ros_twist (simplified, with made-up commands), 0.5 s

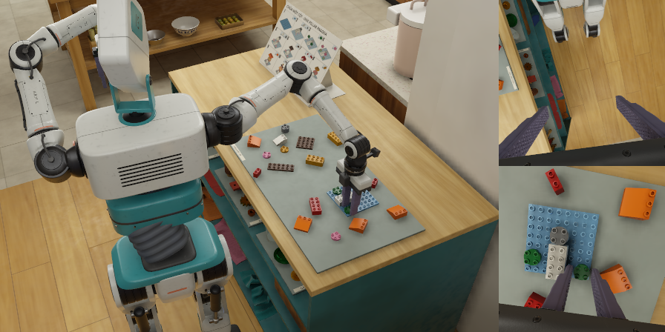R -62 -611 835, 0 0 -100, -99 -14 0, 35. L 440 -6 1171, 0 0 -100, 0 100 0, 128. Base. Camera -1179 69 2165, 71 -22 -67, -32 -95 -3

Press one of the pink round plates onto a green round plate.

right_twist: {linear: {x: -0.082, y: 0.083, z: 0.068}, angular: {x: 0.00, y: 0.00, z: 0.02}}
right_gripper: {position: 0.039}
left_twist: {linear: {x: 0.000, y: 0.000, z: 0.000}, angular: {x: 0.00, y: 0.00, z: 0.00}}
left_gripper: {position: 0.128}
cmd_vel: {linear: {x: 0.000, y: 0.000}, angular: {z: 0.000}}
